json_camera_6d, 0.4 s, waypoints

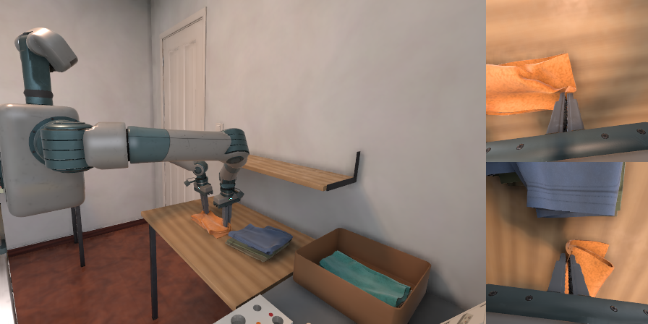R -81 309 1182, -4 94 34, -77 19 -61, 7. L -210 280 1343, 8 96 28, -64 -17 75, 3. Base. Camera 564, 4 -98 -19
{"right": {"position": [-0.081, 0.309, 1.182], "rotation": [0.635, 0.288, -0.717, -0.772, 0.186, -0.608], "gripper": 0.007}, "left": {"position": [-0.210, 0.280, 1.343], "rotation": [-0.765, 0.238, -0.598, -0.639, -0.166, 0.751], "gripper": 0.003}, "base": [0.000, 0.000, 0.000]}

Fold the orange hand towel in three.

{"right": {"position": [-0.081, 0.309, 1.183], "rotation": [0.635, 0.288, -0.717, -0.771, 0.188, -0.608], "gripper": 0.006}, "left": {"position": [-0.215, 0.278, 1.342], "rotation": [-0.777, 0.236, -0.583, -0.624, -0.173, 0.762], "gripper": 0.034}, "base": [0.000, 0.000, 0.001]}
